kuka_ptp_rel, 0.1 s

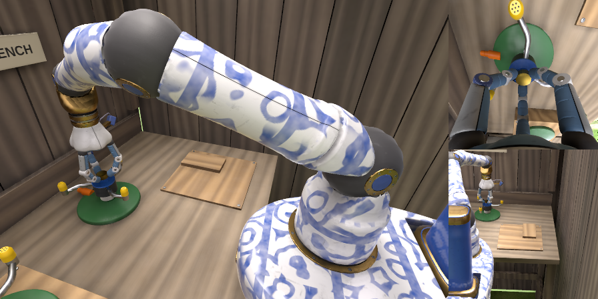R joints -22 60 -54 73 48 69 172, 628 -58 110, 0 0 -100, -91 42 0, 22, tips 0 -19 146, 17 9 146, -17 8 146. Torso joints 592. Base. Camera 190 354 506, 21 -83 -52, -97 -26 3

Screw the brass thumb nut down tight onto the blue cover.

PTP_REL {A1 -0.38, A2 0.81, A3 -1.22, A4 -0.38, A5 1.00, A6 0.92, A7 -0.49}
GRIP(22.4)
SET_thumb({thumb_x 0.0, thumb_y -2.5, thumb_z 0.5})
SET_index({index_x 3.2, index_y 1.9, index_z 1.1})
SET_middle({middle_x -2.4, middle_y 1.1, middle_z 0.7})
